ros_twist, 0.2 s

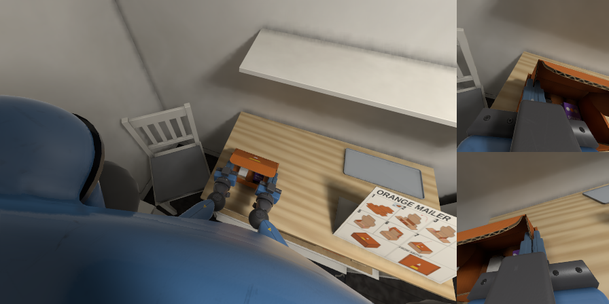R 456 -50 126, 96 -6 -26, -8 -99 -6, 6. L 455 153 125, 96 7 -26, 9 -99 6, 2. Base. Camera 91 25 898, 45 18 -87, 37 -93 0

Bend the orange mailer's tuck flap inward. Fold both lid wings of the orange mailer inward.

right_twist: {linear: {x: 0.052, y: -0.001, z: -0.039}, angular: {x: -0.02, y: -0.38, z: 0.07}}
right_gripper: {position: 0.000}
left_twist: {linear: {x: 0.054, y: 0.000, z: -0.045}, angular: {x: 0.05, y: -0.39, z: -0.07}}
left_gripper: {position: 0.000}
cmd_vel: {linear: {x: 0.000, y: 0.000}, angular: {z: 0.00}}
